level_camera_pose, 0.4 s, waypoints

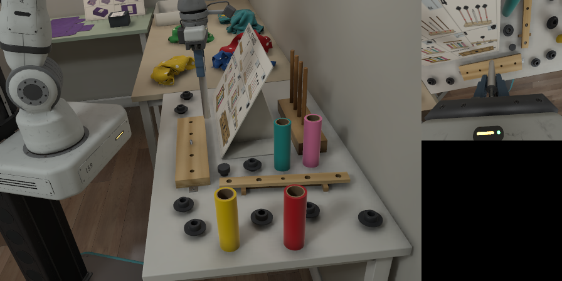R -60 366 942, 1 100 -1, -6 -1 -100, 20. Camera 623, -5 53 85, 100 9 0
R485591486501600499494499400020

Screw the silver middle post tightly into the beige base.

R481602489501600500506500400014
